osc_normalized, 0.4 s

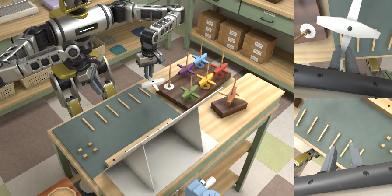R 385 -114 193, 27 31 -91, 75 -66 0, 29. L 396 144 148, -1 -1 -100, -26 -97 2, 11. Base. Camera 1229 -530 964, -58 46 -67, 62 78 0

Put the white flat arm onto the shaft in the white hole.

[-0.077, -0.513, 0.243, -0.021, 0.012, -0.291, 0.47, 0.001, 0.369, 0.298, 0.005, -0.001, 0.398, 0.99, 0.000, 0.000, 0.000]
